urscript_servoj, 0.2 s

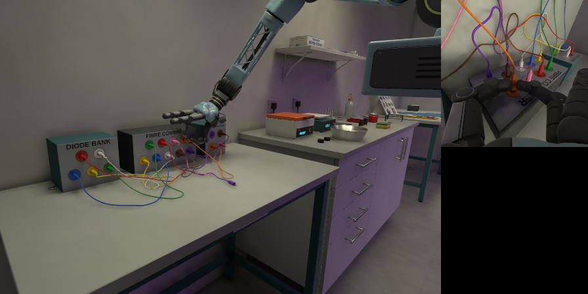R joints 30 66 23 87 -139 -36 44, 832 -5 107, 24 64 -73, 6 74 67, 6, tips 0 -17 160, 30 122 159, 0 12 160, -30 126 156. Torso joints 709. Camera 67 702 330, 62 -74 -24, -76 -65 2
servoj([0.5224, 1.1478, 0.3993, 1.5260, -2.4300, -0.6210, 0.7646])
rq_move(245)
set_thumb([0.000, -0.017, 0.160])
set_index([0.030, 0.122, 0.159])
set_middle([0.000, 0.012, 0.160])
set_ring([-0.030, 0.126, 0.156])
set_torso([0.709])

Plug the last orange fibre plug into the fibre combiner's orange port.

servoj([0.5806, 1.1420, 0.4572, 1.6067, -2.3824, -0.5306, 0.6845])
rq_move(229)
set_thumb([0.000, -0.022, 0.159])
set_index([0.030, 0.124, 0.158])
set_middle([0.000, 0.017, 0.160])
